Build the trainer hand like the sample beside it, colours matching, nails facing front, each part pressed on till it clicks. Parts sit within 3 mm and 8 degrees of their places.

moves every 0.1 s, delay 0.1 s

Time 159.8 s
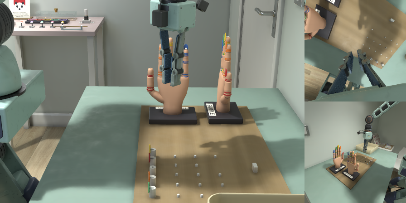C521 R512592514499600500570500429017e444470494

R490522454500481500500
R490522455499481500500
R489523455499482500500
R490524455499482500500
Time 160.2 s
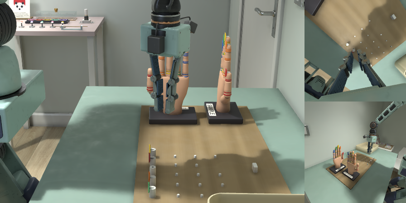C521 R508602494499600500587501451017e445470488

R490524454499481500500
R489525455500481500500
R490524456500482500500
R491523459499483500500
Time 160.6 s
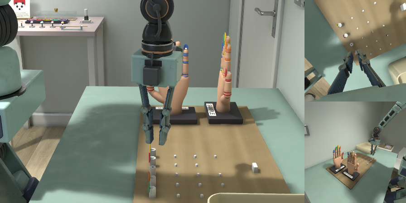C521 R502613474499600501597501477017e448473479

R492521464499485500500
R494517474499489500500
R496512483499493499500
R498506492
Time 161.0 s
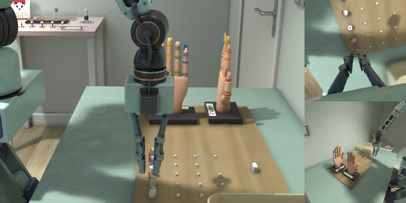C521 R499621461499600500600501497017e452477469

R499502497500499500500
hold
hold
R501502501
